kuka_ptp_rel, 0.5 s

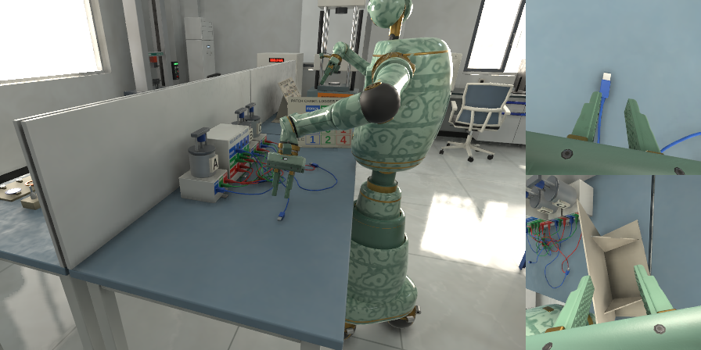R joints -15 68 51 106 -111 121 141, 352 -458 314, 35 55 -75, 26 -83 -49, 50. L joints 33 84 -55 118 81 -100 157, 334 503 74, 4 41 -91, 100 -8 1, 30. Torso joints 386. Base. Camera 131 1314 499, 28 -87 -40, -95 -31 1

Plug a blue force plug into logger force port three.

R: PTP_REL {A1 -0.03, A2 -0.03, A3 0.07, A4 0.05, A5 -0.02, A6 0.04, A7 0.00}
L: PTP_REL {A1 -1.68, A2 0.50, A3 -0.86, A4 -2.74, A5 -2.18, A6 4.32, A7 -1.09}
